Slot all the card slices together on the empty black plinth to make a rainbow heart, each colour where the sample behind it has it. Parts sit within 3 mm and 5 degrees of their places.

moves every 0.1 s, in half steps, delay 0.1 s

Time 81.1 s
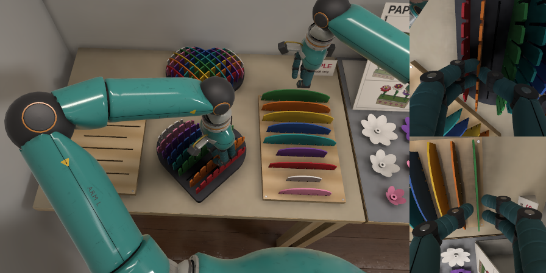C562 R566673387500600506503494600010t500486646i512513647m488513647e614619326 L511686334507599491431511572000t500508644i512494646m488494646e441606311

L500502500500500498500
L500500500
hold
Lt500485492i500512494m500513494
Lt500496499i500503499m500503499
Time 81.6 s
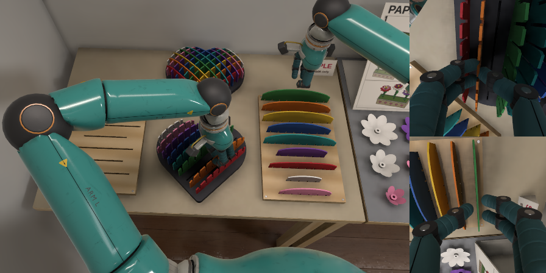C562 R566673387500600506503494600010t500486646i512513647m488513647e614619326 L511687334508599491432512572000t500509645i512493646m488493646e441607311

Lt500501500i500499500m500499500
Lt500502500i500498500m500498500
Lt500503499i500497499m500497499
hold
Li500498500m500498500
Lt500501501i500497501m500497501
Lt500501501
Lt500501501
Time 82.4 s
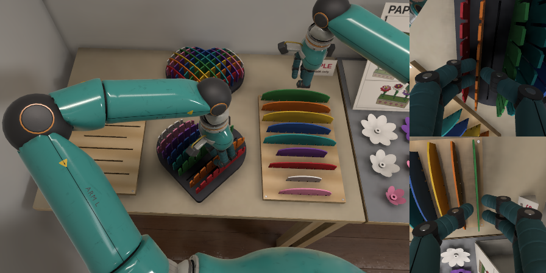C562 R566673387500600506503494600010t500486646i512513647m488513647e614619326 L511687334508599491432512572007t500513645i512489646m488489646e441607311

Li500498500m500498500
Lt500501500m500499500
Li500499500
L500494500
L500474500
L493454505500502500500
L467446523500510500500
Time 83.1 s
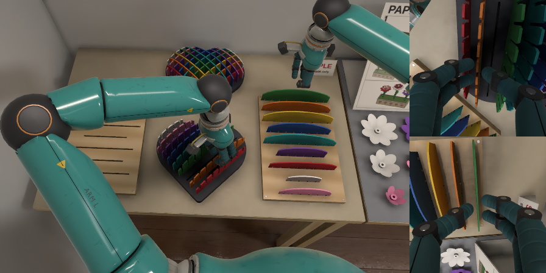C562 R566673387500600506503494600010t500486646i512513647m488513647e614619326 L510681334508599491432512572010t500514645i512487646m488487646e440605309

L440452543502518502500
L416474561502524502500e465520481
L403492571502528502500
L398500574502530502500
L398500574502530502500
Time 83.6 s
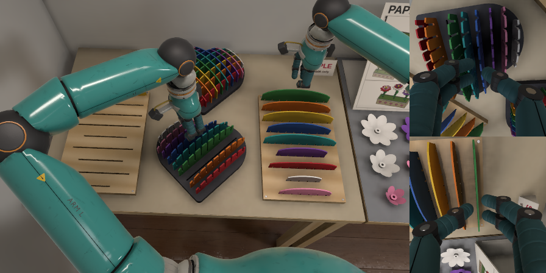C562 R566673387500600506503494600010t500486646i512513647m488513647e614619326 L485675353505599491453510588010t500514645i512487646m488487646e431609304

L398502576502530502500
L398500576502530502500
L398500576503530504500e504516514
L398502576505530503500
L398502576504530501500
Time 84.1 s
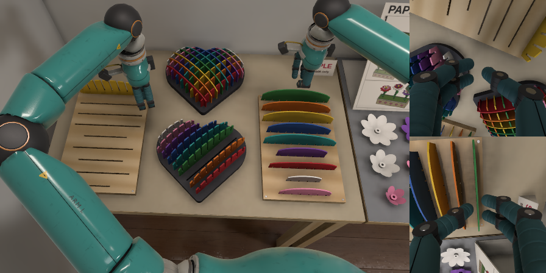C562 R566673387500600506503494600010t500486646i512513647m488513647e614619326 L456675374503600492479508597010t500514645i512487646m488487646e431613306

L403500573504530501500
L418502562505526503500
L431502554503522504500
L442508547502518502500
L460524532502512502500
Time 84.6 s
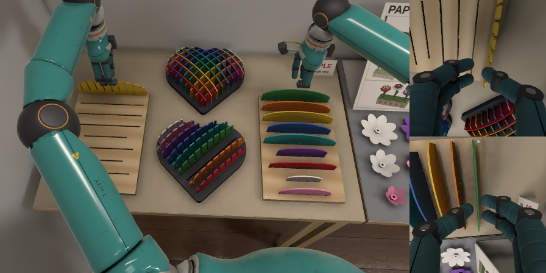C562 R566673387501600506503494600010t500486646i512513647m488513647e614619326 L435676389501600493500507600010t500514645i512487646m488487646e442618317

L477530520502508502500
L489518510
hold
hold
L500510502
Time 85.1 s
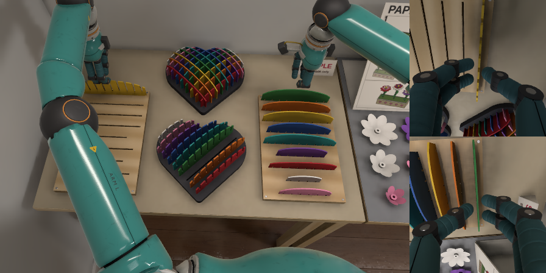C562 R566673387500600506503494600010t500486646i512513647m488513647e614619326 L433680390500600494503506600010t500514645i512487646m488487646e445622320

L500520502498500502500
L500522502
L500516502
L500514500
L502514500
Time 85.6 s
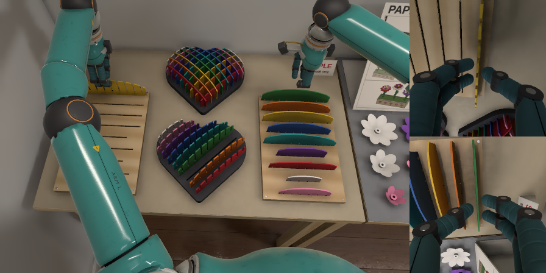C562 R566673387500600506503494600010t500486646i512513647m488513647e614619326 L433685391499600493503507600010t500514645i512487646m488487646e445623321

L500508500
hold
hold
Lt500496500i500505500m500505500
hold
Lt500496500i500505500m500505500
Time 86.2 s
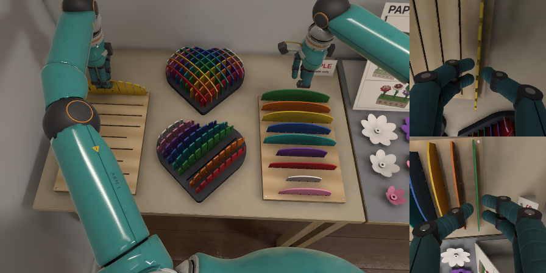C562 R566673387500600506503494600010t500486646i512513647m488513647e614619326 L433685391499600493503507600003t500511645i512491647m488491647e445624321

Lt500496500i500505500m500505500
Lt500498500i500505500m500505500
Lt500492496i500506497m500507497
Lt500482490i500513493m500513493
L500502500t500475485i500518490m500518489
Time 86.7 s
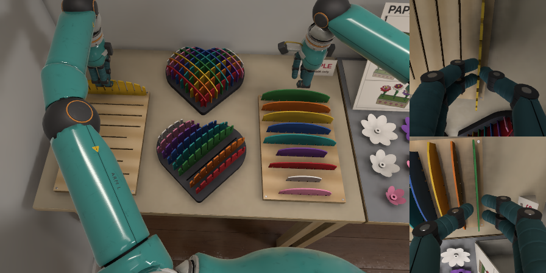C562 R566673387500600506503494600010t500486646i512513647m488513647e614619326 L433685391499600493503507600000t500509645i512494646m488494647e445624321

Lt500477486
Lt500477486m500519490
L500492500i500518490
L500476500t500477487
L506454497
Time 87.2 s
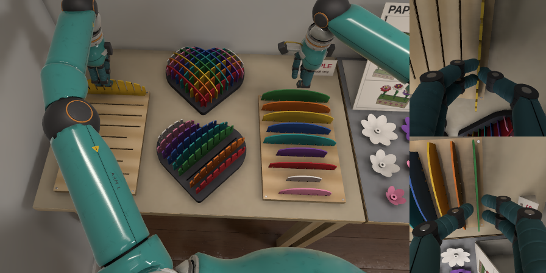C562 R566673387500600506503494600010t500486646i512513647m488513647e614619326 L434682391499600493503507600000t500508644i512494646m488494646e445623321

L513432490500496500500
L529428478500490500500e478464475
L551442462498484500500
L566452452498480500500
L579458444498476500500
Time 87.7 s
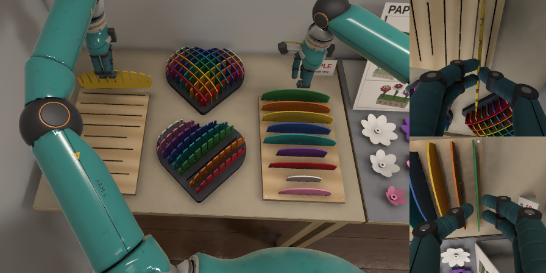C562 R566673387500600506503494600010t500486646i512513647m488513647e614619326 L446666382499600493489507599000t500508644i512494646m488494646e439613313

L588464437496474501500
L595480432496472501500
L599494431496470499500
L599500431496468499500e488496486
L599500431496470499500
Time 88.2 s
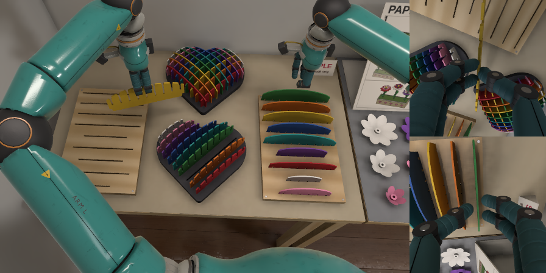C562 R566673387500600506503494600010t500486646i512513647m488513647e614619326 L470662365500600491465508593000t500508644i512494646m488494646e433608305

L599502431496470499500
L599502431496470499500
L599502431496470499500
L599502433498470498500
L592514438498472498500e528484512
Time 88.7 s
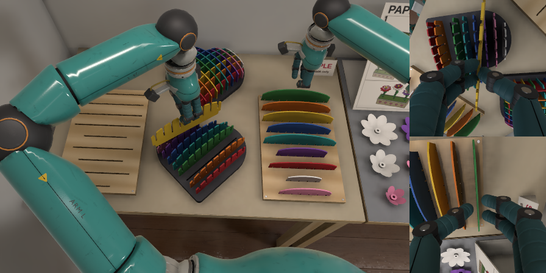C562 R566673387501600506503494600010t500486646i512513647m488513647e614619326 L497662346503599490440509580000t500508644i512494646m488494646e437602305

L577530446496476499500e527492516
L548554467496484499500e519502517
L521570489e509512517
L504566499e504516514
L500550500e501514510
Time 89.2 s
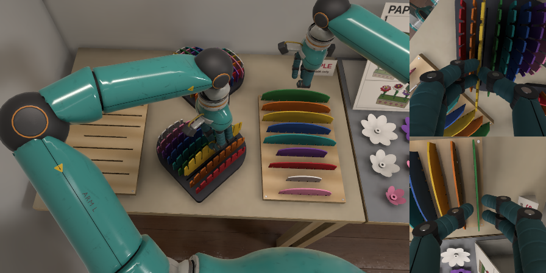C562 R566673387501600506503494600010t500486646i512513647m488513647e614619326 L508676338504599489431511571000t500508644i512494646m488494646e442603309

L500526500
L500508500
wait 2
L498502500
L498508502500500502500
L498510502
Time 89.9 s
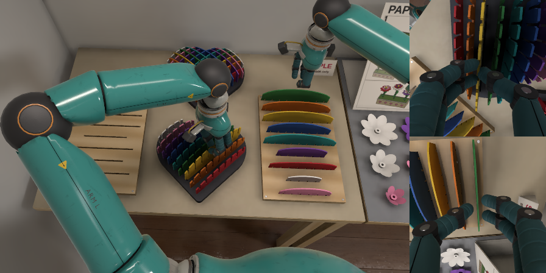C562 R566673387500600506503494600010t500486646i512513647m488513647e614619326 L508680338504599489431511572000t500508644i512494646m488494646e442604310

L500508500
L498506498
L496504501
L496502501
L494502501
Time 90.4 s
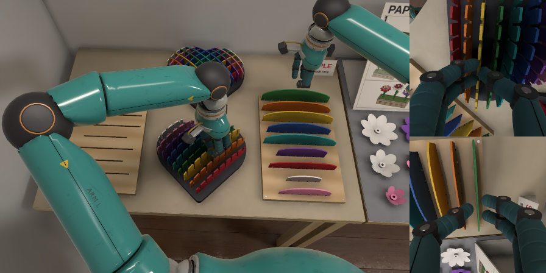C562 R566673387500600506503494600010t500486646i512513647m488513647e614619326 L508682338504599489431511572000t500508644i512494646m488494646e442605310

hold
L496500501
L496500501
L500500502
L504502501
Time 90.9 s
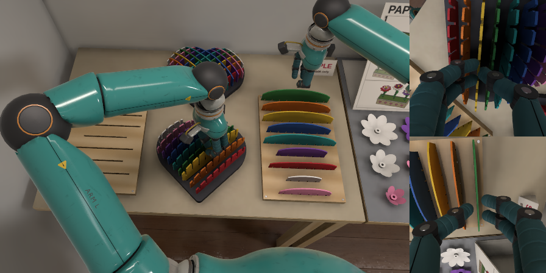C562 R566673387500600506503494600010t500486646i512513647m488513647e614619326 L506682338504599489431511572000t500508644i512494646m488494646e441605310

L508504499502500502500
L508504499506500501500
L506504497508500501500
L501504496506500501500
L499502496506500501500
